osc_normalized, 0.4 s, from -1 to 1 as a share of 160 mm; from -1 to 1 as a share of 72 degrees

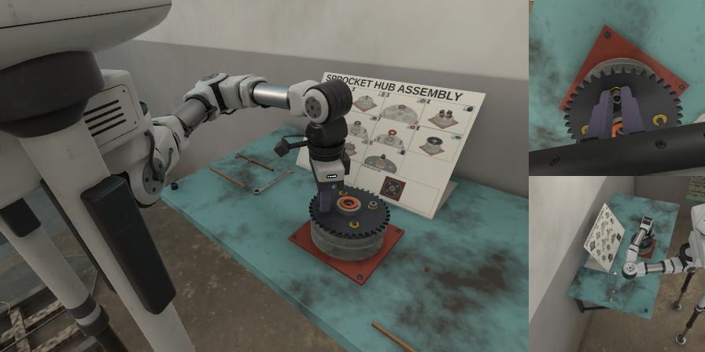R 473 -271 103, 0 0 -100, 87 49 0, 12. Base. Camera 3 -415 500, 71 44 -55, 47 -88 -9

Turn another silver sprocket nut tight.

[-0.002, -0.003, 0.000, 0.002, 0.001, -0.407, 1.00, 0.000, 0.000, 0.000]
